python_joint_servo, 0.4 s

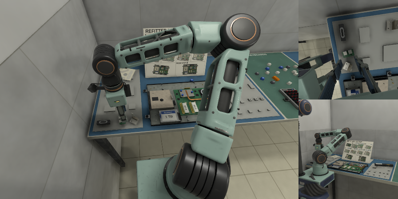R joints 32 59 103 127 -58 82 -1, 298 214 918, 0 -1 -100, 99 12 0, 47. Torso joints 269. Base. Head -6 52. Camera -5 128 1398, 61 -6 -79, -10 -99 0
arm.servo_j([0.557, 1.032, 1.795, 2.216, -1.007, 1.426, -0.015])
arm.gripper.move(0.047)
torso.move(0.269)
base.move(0.000, 0.000, 0.000)
head.move(-0.104, 0.908)

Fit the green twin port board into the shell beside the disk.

arm.servo_j([0.477, 1.029, 1.725, 2.199, -1.042, 1.376, 0.009])
